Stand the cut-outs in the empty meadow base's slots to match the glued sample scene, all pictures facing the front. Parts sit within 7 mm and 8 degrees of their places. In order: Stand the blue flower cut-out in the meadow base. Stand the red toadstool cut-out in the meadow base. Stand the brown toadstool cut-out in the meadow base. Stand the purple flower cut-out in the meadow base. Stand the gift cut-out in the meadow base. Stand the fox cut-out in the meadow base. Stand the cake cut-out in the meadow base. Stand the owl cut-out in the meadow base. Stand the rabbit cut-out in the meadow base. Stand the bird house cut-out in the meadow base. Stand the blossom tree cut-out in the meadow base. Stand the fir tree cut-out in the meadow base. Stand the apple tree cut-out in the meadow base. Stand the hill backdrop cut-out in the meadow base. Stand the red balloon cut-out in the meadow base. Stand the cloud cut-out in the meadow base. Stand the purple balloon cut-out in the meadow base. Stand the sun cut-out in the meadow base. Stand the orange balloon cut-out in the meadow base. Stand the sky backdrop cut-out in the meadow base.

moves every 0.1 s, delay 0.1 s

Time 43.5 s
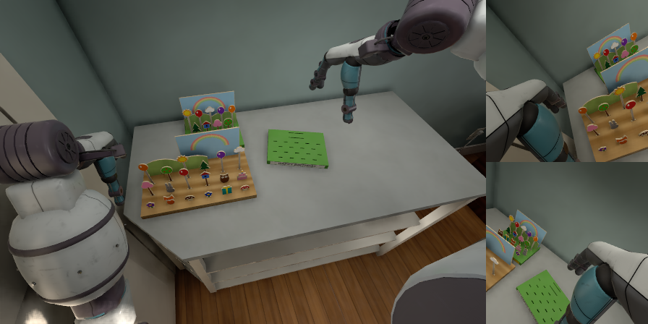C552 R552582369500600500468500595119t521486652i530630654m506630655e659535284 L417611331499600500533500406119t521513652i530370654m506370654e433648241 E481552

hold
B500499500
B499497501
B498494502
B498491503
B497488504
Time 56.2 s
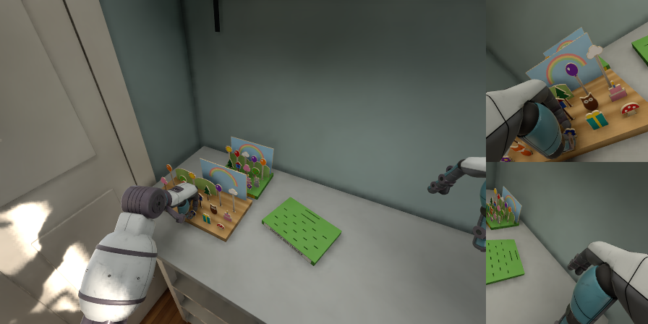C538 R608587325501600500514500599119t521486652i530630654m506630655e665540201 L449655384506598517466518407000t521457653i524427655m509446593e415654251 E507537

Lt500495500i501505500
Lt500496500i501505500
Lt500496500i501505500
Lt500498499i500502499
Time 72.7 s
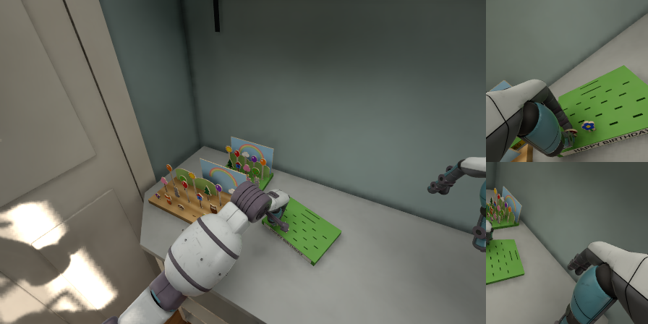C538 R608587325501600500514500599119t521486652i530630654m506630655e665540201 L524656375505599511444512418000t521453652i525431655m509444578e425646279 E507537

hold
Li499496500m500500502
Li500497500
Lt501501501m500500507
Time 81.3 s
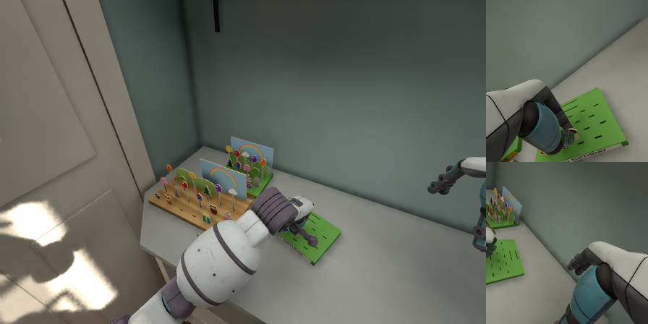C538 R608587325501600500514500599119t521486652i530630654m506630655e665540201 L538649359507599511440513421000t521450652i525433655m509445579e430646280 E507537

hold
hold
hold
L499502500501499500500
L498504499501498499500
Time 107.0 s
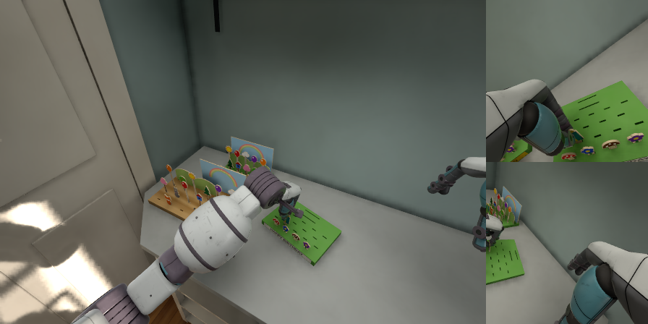C538 R608587325501600500514500599119t521486652i530630654m506630655e665540201 L532649376504600506442507419000t521454653i525436655m509444579e426637292 E507537

L501500501
hold
L501501501
L501502501
L501503501
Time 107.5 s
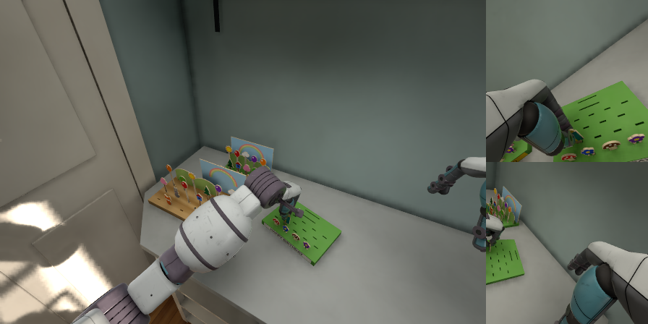C538 R608587325501600500514500599119t521486652i530630654m506630655e665540201 L533649376504600506442507419000t521454653i525436655m509444579e426637292 E507537

L501503501
L500504500
L500505500501501500500
L499506500
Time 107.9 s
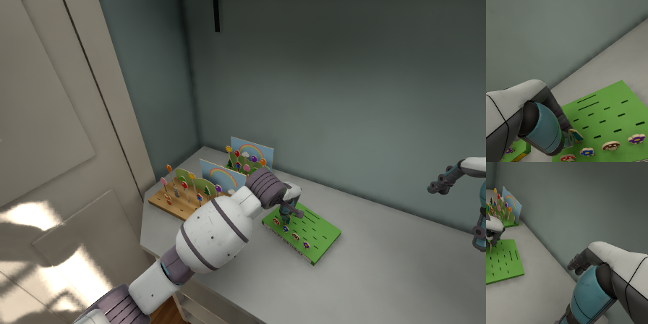C538 R608587325501600500514500599119t521486652i530630654m506630655e665540201 L533650377504600506442507419000t521454653i525436655m509444579e426637292 E507537

L500506500
L500505500
hold
L500502500
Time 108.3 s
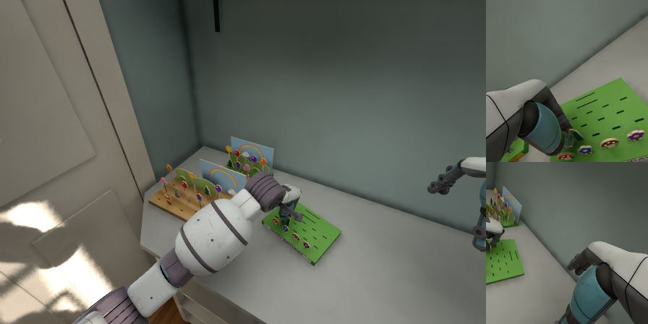C538 R608587325501600500514500599119t521486652i530630654m506630655e665540201 L533653377504600507441508419000t521454653i525436655m509444579e426638291 E507537

hold
hold
L500500500
hold
hold
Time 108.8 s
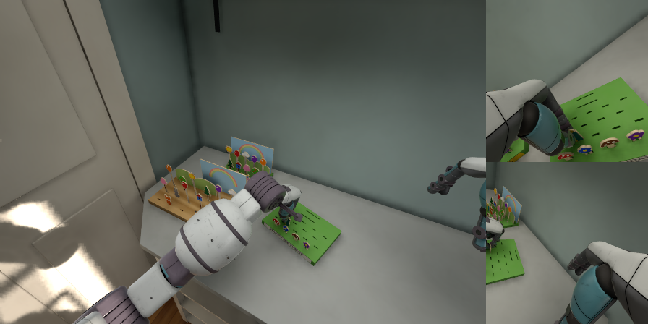C538 R608587325501600500514500599119t521486652i530630654m506630655e665540201 L533653377504600507441508419000t521454653i525436655m509444579e426638291 E507537

hold
Lt502491497i501504498
Lt500498499i500501500
Lt500501500i500499500
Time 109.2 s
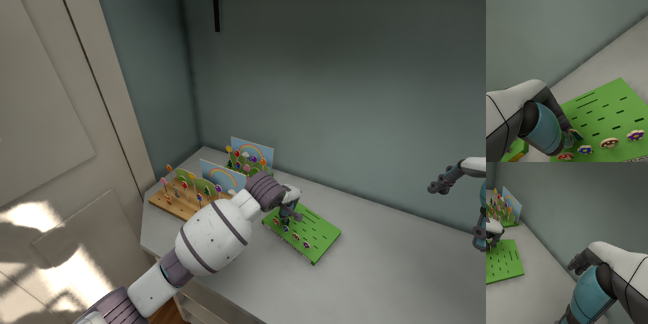C538 R608587325501600500514500599119t521486652i530630654m506630655e665540201 L533653377504600507441508419000t521454653i525436655m509444579e426638291 E507537

hold
Li500498500
Lt501500500
Lt501502500i499493502
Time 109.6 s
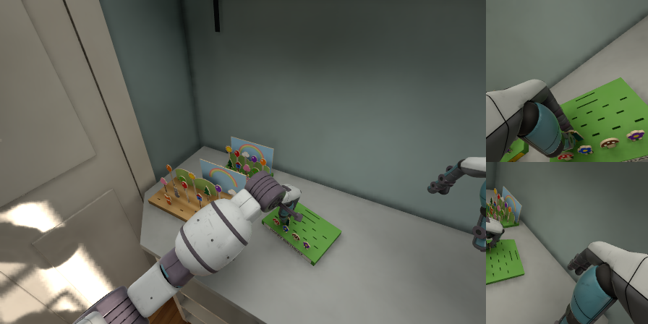C538 R608587325501600500514500599119t521486652i530630654m506630655e665540201 L533653377504600507441508419000t521457654i525437655m509444579e426638291 E507537

Lt501506499i498487501m500501505
Lt501508499i497478501m500500507
Lt500505500i499491499m500500507
Lt499500500i500498499m500500504
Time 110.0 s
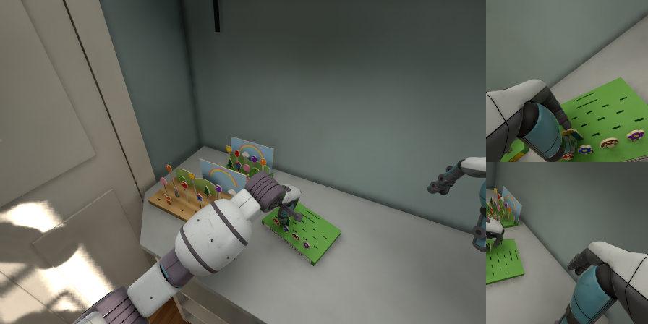C538 R608587325501600500514500599119t521486652i530630654m506630655e665540201 L533653377504600507441508419009t522463653i523422656m509445584e426638291 E507537

Lt499497500i500505499m499499504
Lt500496500m500500503
Lt500497500i500502500m500500503
Lt500497500m500500502
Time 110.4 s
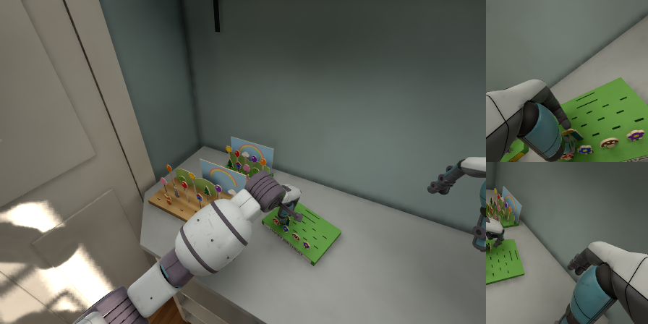C538 R608587325501600500514500599119t521486652i530630654m506630655e665540201 L533653377504600507441508419006t521461653i524425655m509444589e426638291 E507537

Lm500500502
hold
Lm500501502
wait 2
L500498500
L500493500
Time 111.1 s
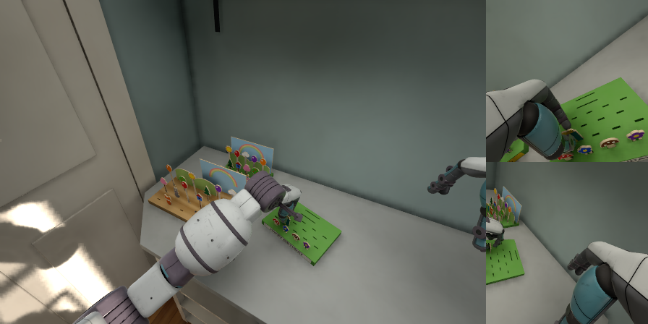C538 R608587325501600500514500599119t521486652i530630654m506630655e665540201 L533653377504600507441508419003t521458653i524425655m509445592e426638291 E507537

L499485500
L498474500
L495465501499499499500
L488457503498498499500
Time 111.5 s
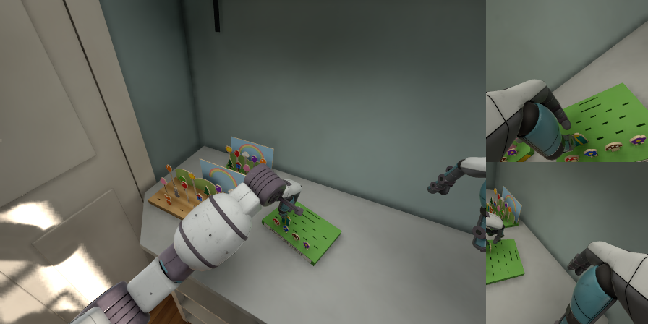C538 R608587325501600500514500599119t521486652i530630654m506630655e665540200 L532645377505600507441508419003t521458653i524425655m509445592e426637293 E507537

L478456505497497500500
L466459509496497500500
L456468510494497499500
L448477512493497498500
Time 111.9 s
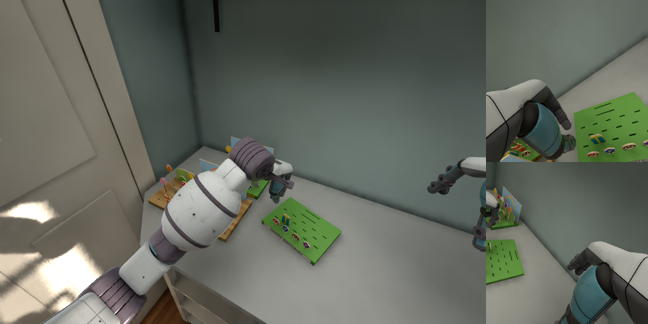C538 R608587325500600500514500599119t521486652i530630654m506630655e665540201 L522627379506600502445505417003t521458653i524425655m509445592e423631299 E507537

L445486513493497498500
L443493513493497498500
L443498513494497499500
L443499513496497499500
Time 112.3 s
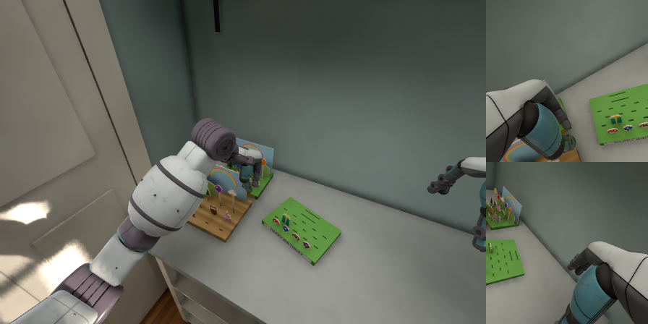C538 R608587325500600500514500599119t521486652i530630654m506630655e665540200 L502622383509599494448500414003t521458653i524425655m509445592e411628300 E507537

L443500512497496499500
L443500511499496500500
L443501511502496501500
L443500511504496502500
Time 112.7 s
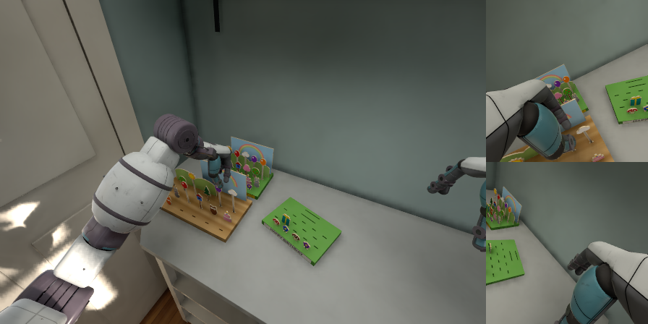C538 R608587325500600500514500599119t521486652i530630654m506630655e665540200 L478622388511599491453497412003t521458653i524425655m509445592e397625295 E507537

L444500510506496502500
L444500510507496502500
L444501510507496503500
L444503510507496503500
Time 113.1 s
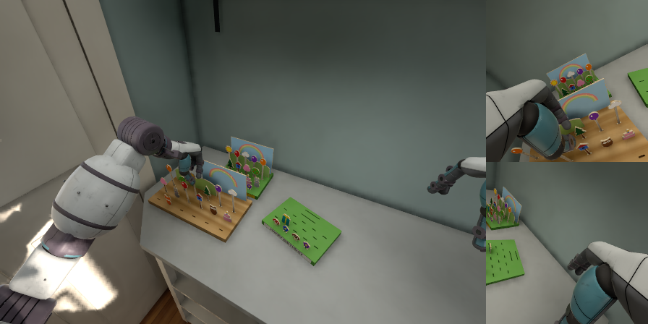C538 R608587325500600500514500599119t521486652i530630654m506630655e665540200 L451622394508600500458504409003t521458653i524425655m509445592e383623288 E507537

L445507510507496503500
L447516510506496502500
L454524508505496502500
L467532506503496501500
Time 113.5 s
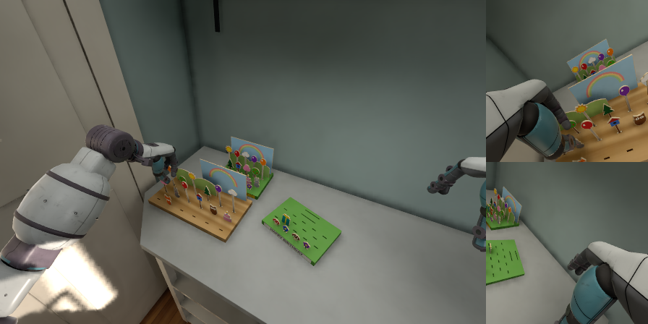C538 R608587325500600500514500599119t521486652i530630654m506630655e665540201 L429626398505599509463511408003t521458653i524425655m509445592e371621278 E507537

L480534504502497501500
L491530502
L497522501
L500511500
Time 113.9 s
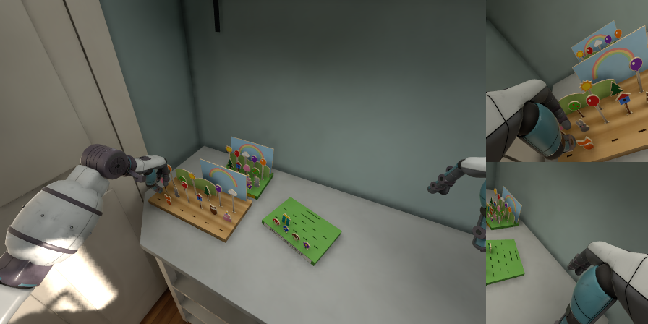C538 R608587325500600500514500599119t521486652i530630654m506630655e665540200 L421639400504599512466512407003t521458653i524425655m509445592e369624270 E507537

hold
hold
hold
L502506499
L504513498500499499500
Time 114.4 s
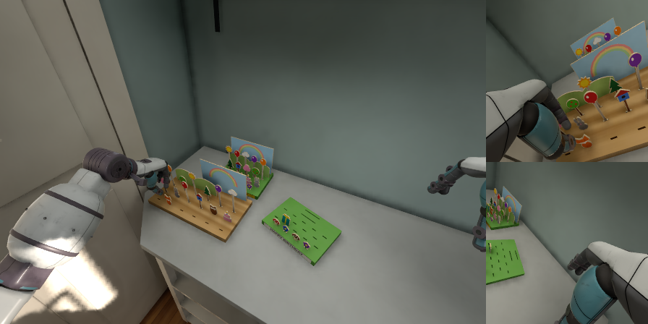C538 R608587325501600500514500599119t521486652i530630654m506630655e665540201 L421640400503599512466513407003t521458653i524425655m509445592e369625269 E507537

L504520498
L503522499
L502521499
L501517500
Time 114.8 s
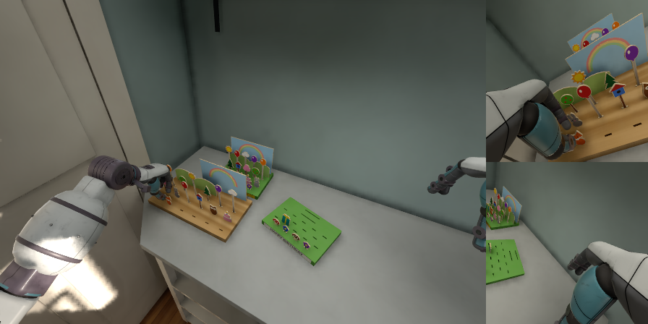C538 R608587325501600500514500599119t521486652i530630654m506630655e665540201 L422647399504599512467513406003t521458653i524425655m509445592e370627267 E507537

L500508500
hold
L500500500
hold
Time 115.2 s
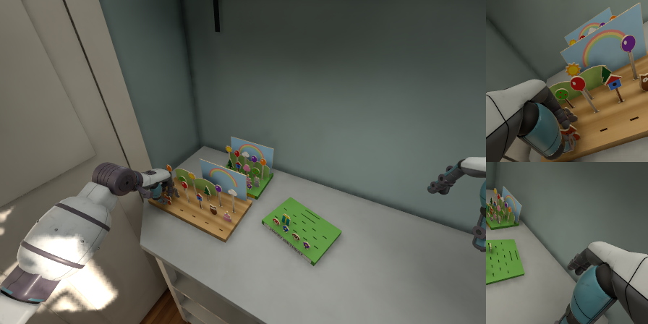C538 R608587325501600500514500599119t521486652i530630654m506630655e665540201 L422652399504599512467513406003t521458653i524425655m509445592e371629265 E507537

Lt500499500i500502500
Lt500496500i501505500
hold
Lt500496500i501505500
Lt500496500i500505500
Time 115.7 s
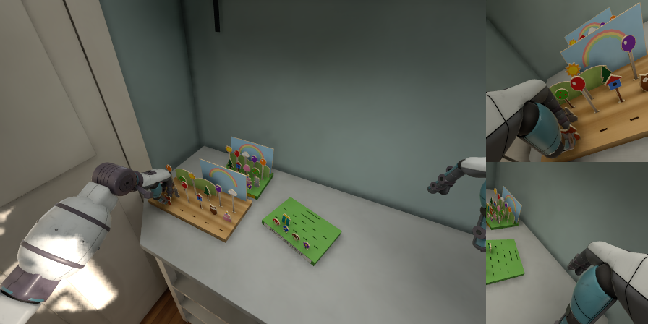C538 R608587325501600500514500599119t521486652i530630654m506630655e665540201 L422652399504599512467513406000t521456653i524429655m509445592e371629265 E507537

Lt500496500i500505500
Lt500496500
Lt500498499i501504499
Lt501494498i502508497m500500497
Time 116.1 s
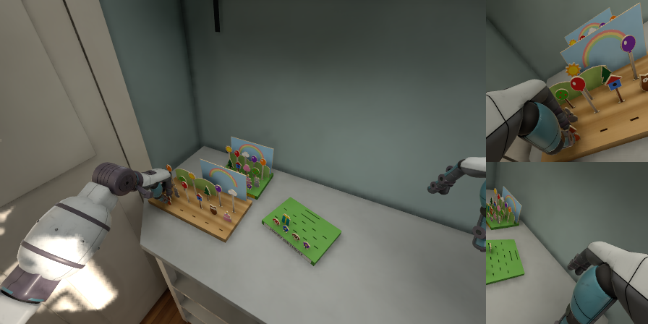C538 R608587325501600500514500599119t521486652i530630654m506630655e665540201 L422652399504599512467513406000t521453654i525433656m509445592e371629266 E507537

Lt501489496i502512495m500501496
L500499500t501488496
L500492500t501487496i501512496m500500496
L500482500i502512496m500500496
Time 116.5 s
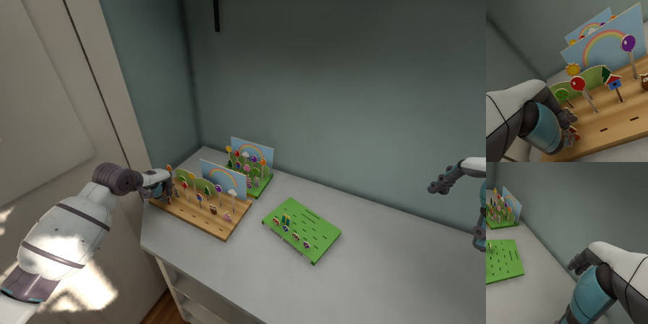C538 R608587325501600500514500599119t521486652i530630654m506630655e665540200 L422652399504599512467513406000t521452653i525434655m509446589e371629265 E507537

L501472500500501500500m500500496
L505465499t502489496m500500496
L513459497499502500500
L523455494499503500500m500500496
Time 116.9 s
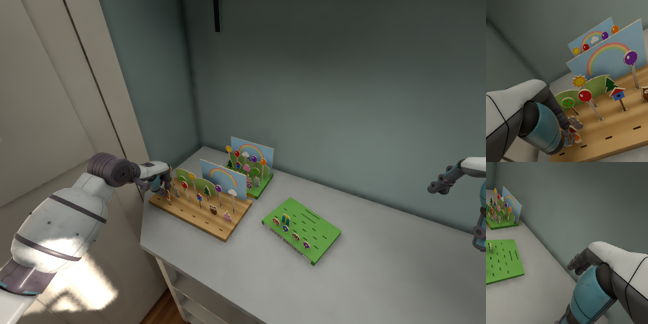C538 R608587325501600500514500599119t521486652i530630654m506630655e665540201 L423642399504599512466513407000t521452653i525434655m509446584e370626269 E507537

L534461491500504500500
L544470489500504500500m500499497
L551481487500504500500
L554488486500504500500e525509517
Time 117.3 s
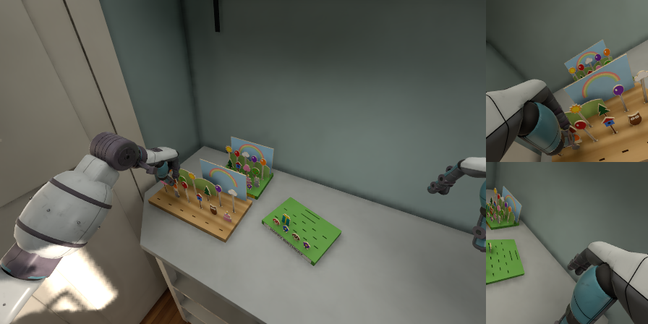C538 R608587325501600500514500599119t521486652i530630654m506630655e665539201 L436626395505599512462513408000t521452653i525434655m509446580e372623276 E507537

L555495486499504500500e528511515
L556497486499503500500
L556498486500503500500
L556500485500504499500
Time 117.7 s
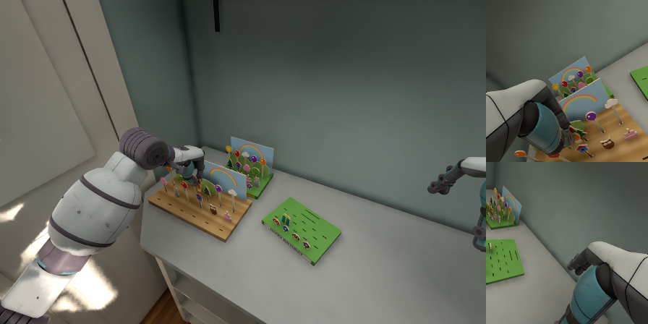C538 R608587325501600500514500599119t521486652i530630654m506630655e665539201 L459622390505599511457512410000t521452653i525434655m509445579e383627283 E507537

L555498486500504499500
L555498485500504500500
L556498486500504500500
L556499486500504500500
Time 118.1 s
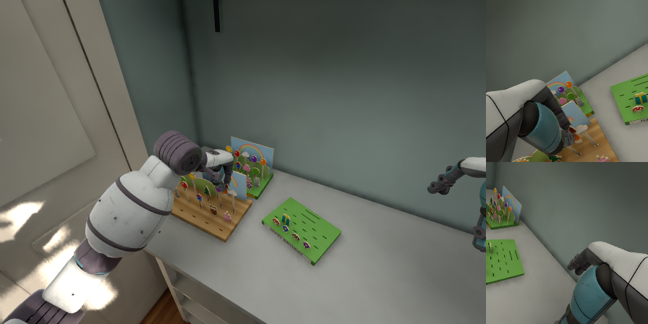C538 R608587325501600500514500599119t521486652i530630654m506630655e665539201 L483622383506599511453513413000t521452653i525434655m509445579e396631288 E507537

L556499486500504500500
L555499485500504500500
L555501485500503499500
L555503486500503500500
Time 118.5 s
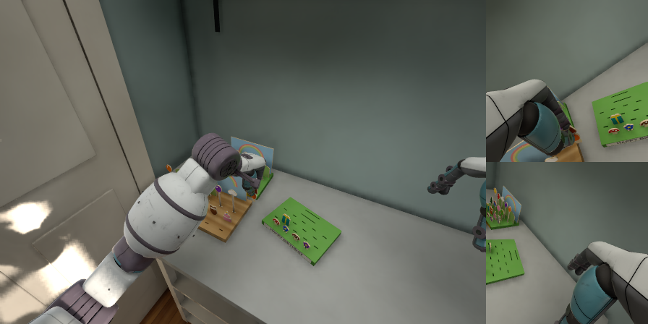C538 R608587325501600500514500599119t521486652i530630654m506630655e665539201 L503622378506599511448512415000t521452653i525434655m509445579e411633293 E507537

L554510486500504500500
L551518486500504500500
L543529488500503499500
L535535491501503499500
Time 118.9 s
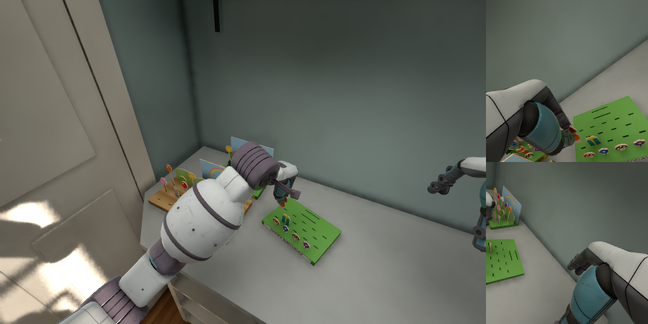C538 R608587325501600500514500599119t521486652i530630654m506630655e665539201 L528626371506599510444512418000t521452653i525434655m509445579e427635295 E507537

L522538494500503500500
L511535496500503500500
L503528499
L501521499
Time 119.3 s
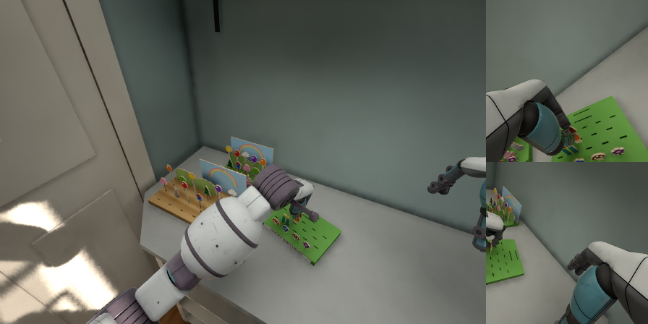C538 R608587325501600500514500599119t521486652i530630654m506630655e665540201 L539640368506599510440511421000t521452653i525434655m509445579e431639290 E507537

L500510500
hold
hold
hold
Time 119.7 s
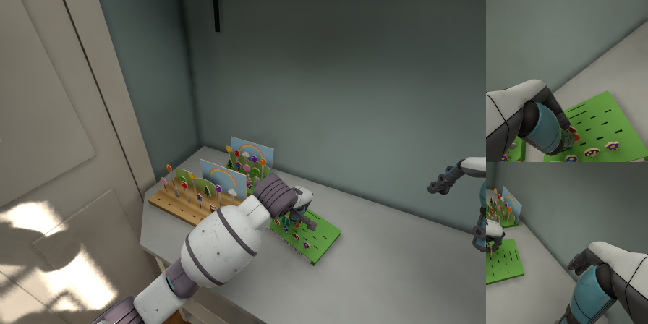C538 R608587325501600500514500599119t521486652i530630654m506630655e665540201 L539646368507599510440512421000t521452653i525434655m509445579e431641288 E507537

L500503501499499500500
L499505500499498500500
L499507500
L500506500
